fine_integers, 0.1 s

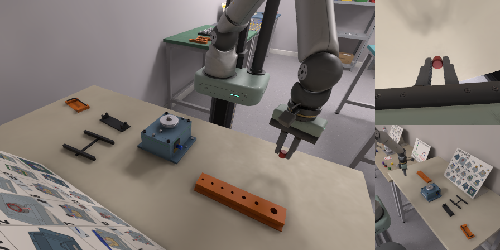R 443 344 59, 0 0 -100, -27 -96 0, 19. Base. Camera 918 285 421, -72 -37 -59, -47 88 4
44290,34403,5880,31124,-4205,14,1900,0,0,0

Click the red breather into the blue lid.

46180,28982,7166,31098,-4187,-1,18,-5,-1,-2
